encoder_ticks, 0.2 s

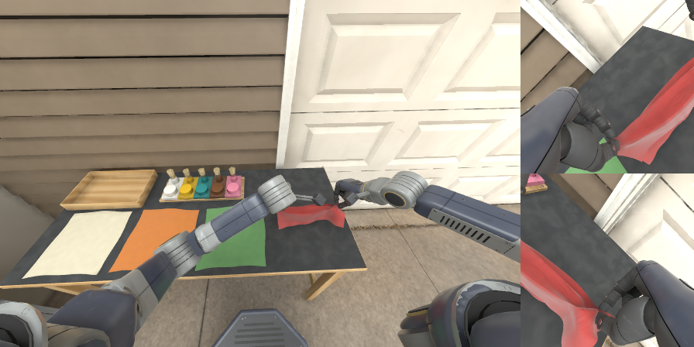R joints 81 90 -105 111 68 -41 29, 457 -296 155, -1 3 -100, 98 21 0, 0, tips 16 38 123, 17 53 125, 7 45 63, -10 43 56, -22 41 51. L joints -7 44 -54 94 9 -95 52, 457 -96 155, -1 -3 -100, -98 21 0, 0, tips 16 -38 123, 18 -51 124, 7 -45 63, -10 -43 56, -22 -41 51. Torso joints 610. Base. Camera 114 -5 673, 70 -3 -72, -4 -100 0
2965,3067,852,3317,2822,1577,2377,0,16,38,123,17,53,125,7,45,63,-10,43,56,-22,41,51,1965,2553,1439,3120,2145,966,2638,0,16,-38,123,18,-51,124,7,-45,63,-10,-43,56,-22,-41,51,610,0,0,2048

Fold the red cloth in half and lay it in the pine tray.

2954,3082,874,3307,2854,1565,2365,1,16,48,119,18,42,120,6,44,63,-10,43,56,-21,41,51,1958,2576,1455,3114,2160,954,2630,0,16,-47,120,18,-43,120,7,-45,63,-10,-43,56,-22,-41,51,610,0,0,2048
